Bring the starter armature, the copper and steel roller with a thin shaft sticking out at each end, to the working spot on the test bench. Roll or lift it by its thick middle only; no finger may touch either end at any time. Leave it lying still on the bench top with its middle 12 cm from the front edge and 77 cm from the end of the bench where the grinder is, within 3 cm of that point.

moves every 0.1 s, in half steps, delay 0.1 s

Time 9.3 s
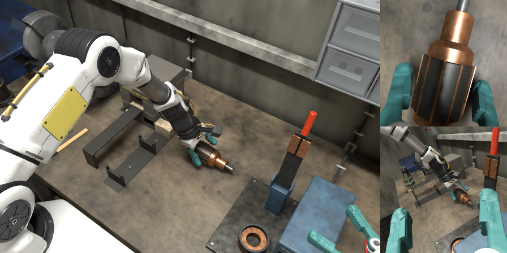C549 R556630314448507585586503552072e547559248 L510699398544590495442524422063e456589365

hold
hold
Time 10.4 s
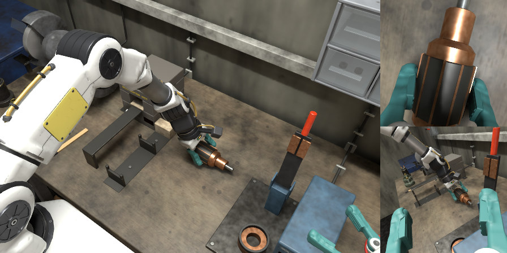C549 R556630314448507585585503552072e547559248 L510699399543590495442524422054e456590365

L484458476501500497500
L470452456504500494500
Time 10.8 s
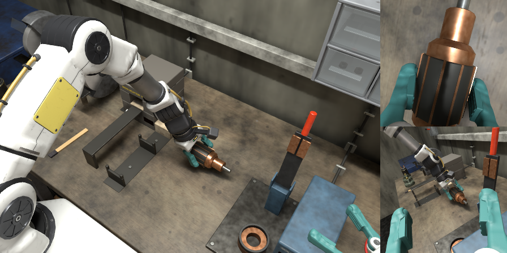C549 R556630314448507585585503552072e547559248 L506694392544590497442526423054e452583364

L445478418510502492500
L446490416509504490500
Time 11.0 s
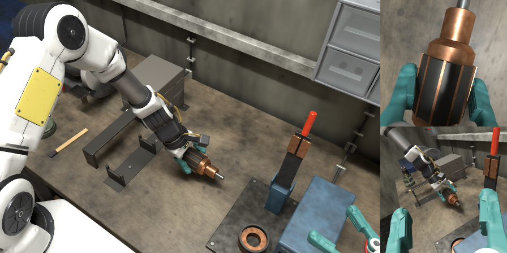C549 R556630314448506585585503552072e547559248 L501691384546589500442530424054e444577364

L446492416509504490500
L447494417509504490500
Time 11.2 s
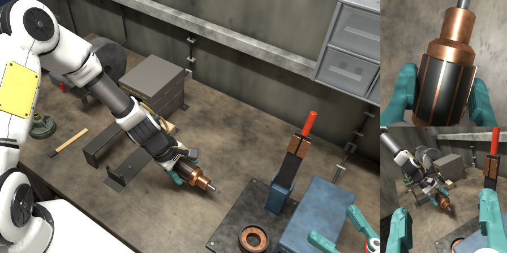C549 R556630314448507585585503552072e547559248 L495691375549587503442535426054e431579367

L450498421509502490500
L456504425507502491500
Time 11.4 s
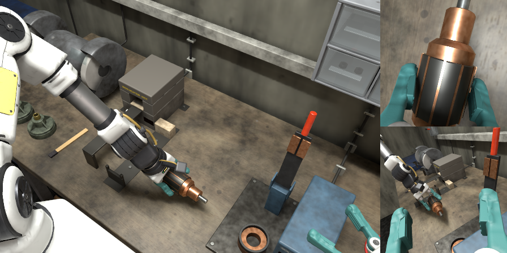C549 R556630314448507585585503552072e547559248 L490691367551586506442540428054e417583369

L467510442506502493500
L479514463
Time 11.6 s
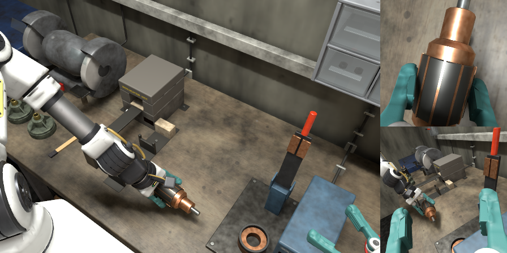C549 R555630314448507585585503552072e547559248 L486692360554584508443543430054e407590368

L490512480
L495502491
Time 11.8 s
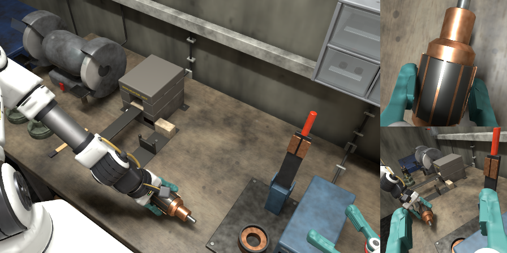C549 R555630314448507585585503552072e547559248 L484694357554583509443544430054e403595368

hold
hold
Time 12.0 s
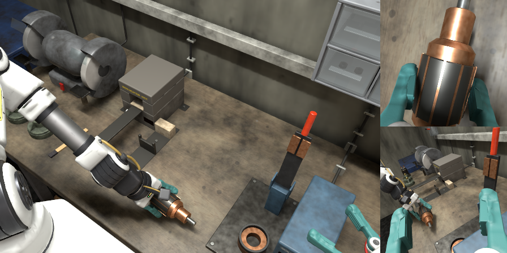C549 R556630314448507585585503552072e547559248 L484695357554584508443544430054e403597368

L497492497499500498500
hold
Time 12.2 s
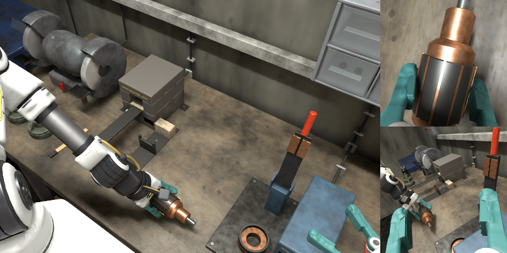C549 R556630314448507585585503552072e547559248 L484695357554584508443544430054e402597368

hold
L497502497
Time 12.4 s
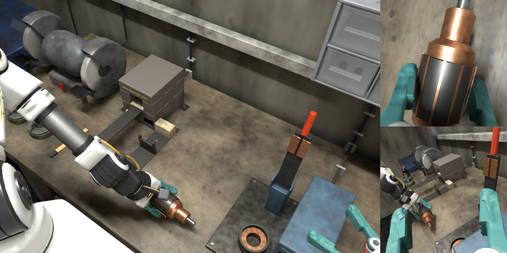C549 R556630314448507585585503552072e547559248 L484695357555583508443544430054e402597368

L497510497
L497510497
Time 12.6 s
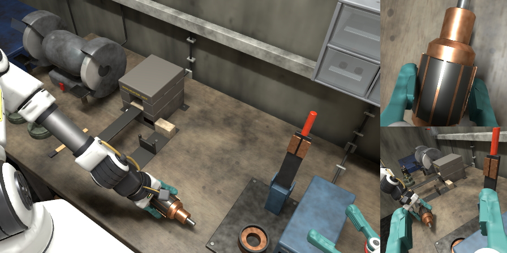C549 R556630314448507585585503552072e547559248 L484697357555583508443544430054e402598368

L497504499
L497500499
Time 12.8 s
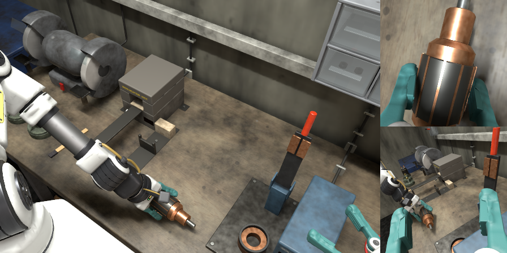C549 R556630314448507585585503552072e547559248 L484698357555583508443544430054e402600369

L499506498500500500510
hold
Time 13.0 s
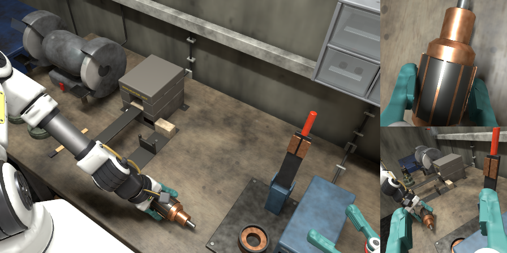C549 R556630314448507585585503552072e547559248 L484699357555583508443544430054e402601369

hold
hold
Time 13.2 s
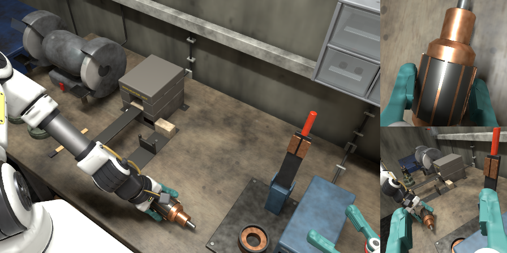C549 R555630314448507585585503552072e547559248 L484700356555583508443544430062e402602369

hold
hold
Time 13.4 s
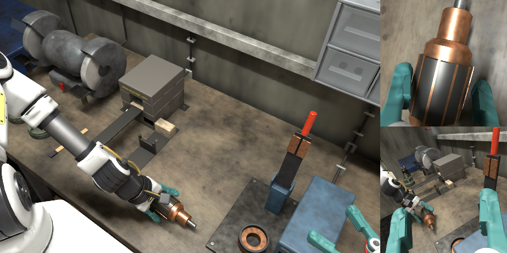C549 R556630314448507585585503552072e547559248 L484700356555583508443544430064e402602369

hold
hold
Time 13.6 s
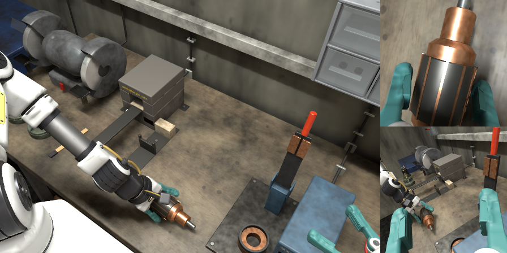C549 R556630314448507585585503552072e547559248 L484700357555583508443544430064e403602369

hold
hold
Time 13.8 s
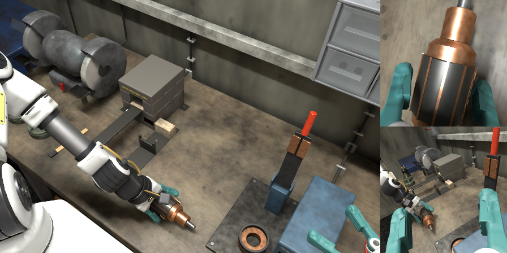C549 R556630314448507585585503552072e547559248 L484700356555583508443544430064e402602369

L494484496
L491466493
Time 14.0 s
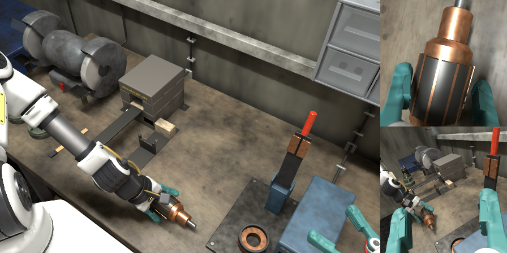C549 R556630314448507585586503552072e547559248 L484700356555583508443544430064e403602369

L486446492497502499500
L483432496493502498508
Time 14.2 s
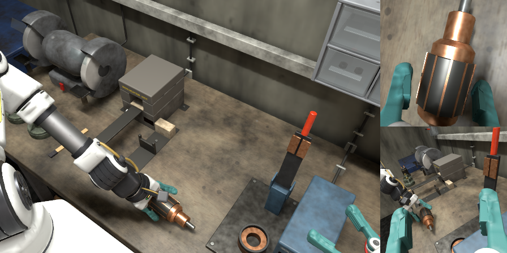C549 R556630314448507585585503552072e547559248 L483695356555583508443544430064e402598368

L478424504486504497500
L476422511479508495500
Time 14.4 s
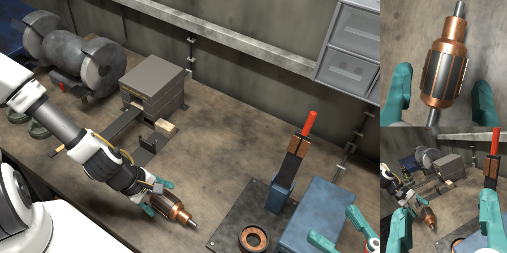C549 R555630314448507585585503552072e547559248 L481688356555583505443542429064e401590366

L473428519476508494500
L474438523479506495500
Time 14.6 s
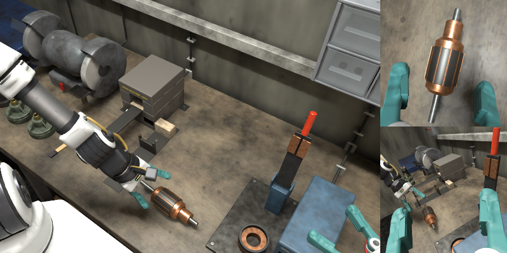C549 R556630314448506585585503552072e547559248 L479680357557582496442537428072e402577361

L478454521485506495500
L485470516490504495500
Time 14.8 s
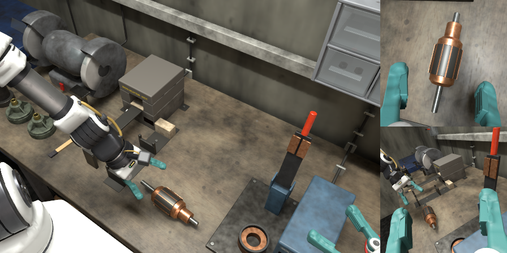C549 R556630314448506585585503552072e547559248 L476674360558581490441533426072e404568355

L490484508
hold
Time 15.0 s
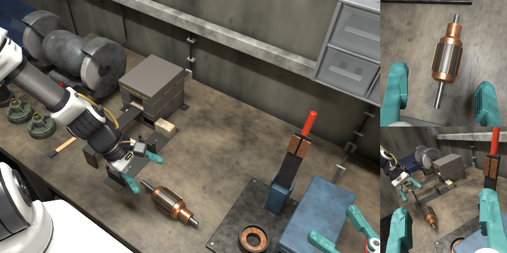C549 R556630314448506585585503552072e547559248 L475672361558580487440532426072e405564353

hold
hold
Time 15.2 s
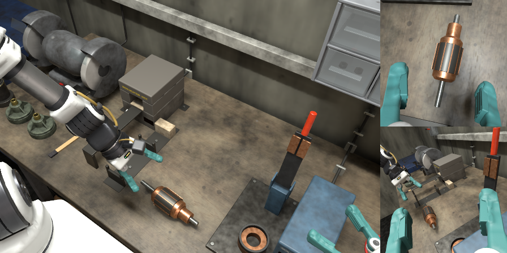C549 R556630314448507585585503552072e547559248 L475671361559580486440531426072e405564352

hold
hold
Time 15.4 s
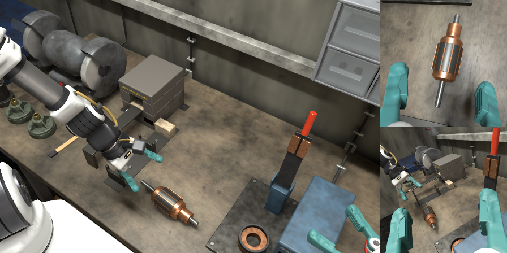C549 R556630314448507585585503552072e547559248 L475671361559580486440531426072e405564352

hold
hold
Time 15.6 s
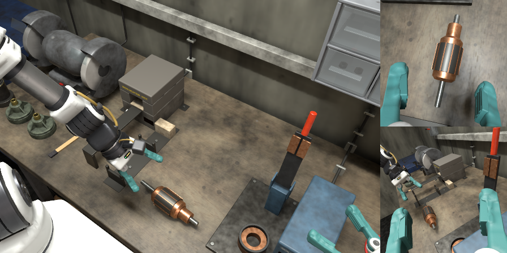C549 R556630314448507585585503552072e547559248 L475671361559580486440531426072e405564352

hold
hold
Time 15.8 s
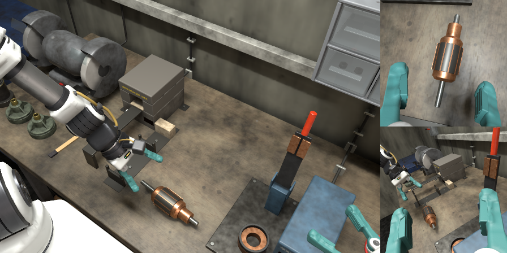C549 R556630314448507585585503552072e547559248 L475671361559580486441531426072e405564352

done
